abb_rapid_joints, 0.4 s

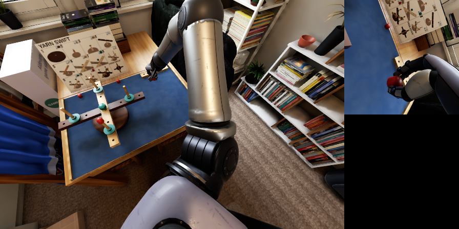R joints 142 34 -18 95 51 -1 -89, 519 -424 158, 0 -16 -99, 100 -8 1, 18, tips 13 22 105, 20 52 106, 5 53 105, -8 36 47. Torso joints 750. Base. Head -52 59. Camera 93 -56 667, 32 -40 -86, -78 -62 0
MoveAbsJ [141.9,33.9,-17.8,95.2,50.7,-1.1,-89.0], vmax, fine, tool0;
g_MoveTo 17.7;
Set_thumb [12.5,21.8,104.7];
Set_index [20.0,51.6,105.9];
Set_middle [5.5,52.6,105.3];
Set_ring [-8.4,36.2,47.0];
Set_torso [749.8];
Set_base [0.0,0.0,0.0];
Set_head [-51.7,59.2];

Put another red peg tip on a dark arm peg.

MoveAbsJ [149.1,10.6,-18.6,104.8,59.0,-9.6,-81.9], vmax, fine, tool0;
g_MoveTo 2.9;
Set_thumb [13.8,31.2,102.6];
Set_index [18.7,44.3,103.7];
Set_middle [5.3,50.1,104.5];
Set_ring [-8.4,36.2,46.9];
Set_head [-51.7,59.1];
